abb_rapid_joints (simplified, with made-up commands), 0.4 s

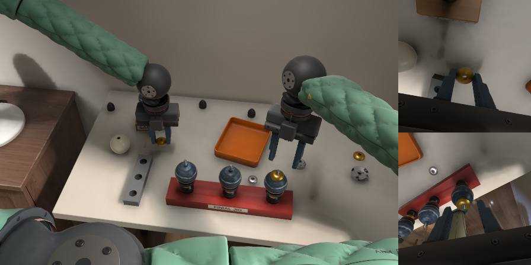R joints 87 75 -94 120 -83 92 -124, 585 -424 171, -23 4 -97, -20 -98 0, 46. L joints 103 14 -125 104 95 -56 99, 674 -78 51, 0 0 -100, 23 -97 0, 31. Torso joints 714. Base. Camera -78 -430 913, 67 21 -71, 28 -96 -2
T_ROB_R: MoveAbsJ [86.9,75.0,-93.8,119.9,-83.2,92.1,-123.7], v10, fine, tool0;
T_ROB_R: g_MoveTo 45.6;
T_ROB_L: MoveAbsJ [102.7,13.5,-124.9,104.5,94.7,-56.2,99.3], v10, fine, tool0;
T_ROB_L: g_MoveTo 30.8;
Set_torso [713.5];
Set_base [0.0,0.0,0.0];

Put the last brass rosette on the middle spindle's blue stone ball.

T_ROB_R: MoveAbsJ [86.5,74.3,-93.6,110.4,-85.9,88.9,-124.1], v300, fine, tool0;
T_ROB_L: MoveAbsJ [107.3,9.5,-120.7,109.3,98.2,-58.7,106.3], v300, fine, tool0;
T_ROB_L: g_MoveTo 21.1;
Set_base [-0.1,0.1,0.0];
